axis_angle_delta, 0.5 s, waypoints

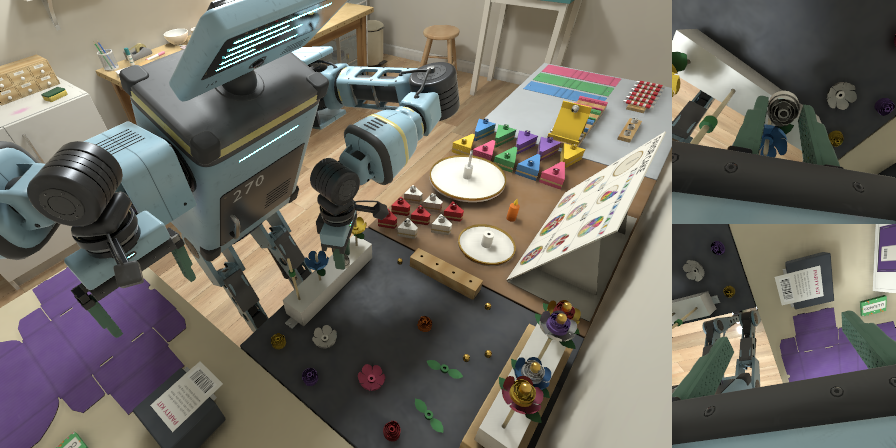R 321 -381 365, 0 0 -100, 0 -100 0, 110. L 362 -22 160, 1 0 -100, 42 -91 0, 32. Base. Camera 772 -450 819, -51 52 -68, 76 65 -7

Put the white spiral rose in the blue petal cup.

right position: 0.0 0.0 0.0
left position: -3.9 -1.4 2.1; rotation: -0.01 0.04 -1.00 9.4; gripper: 3.0
base: 0.0 0.0 0.0
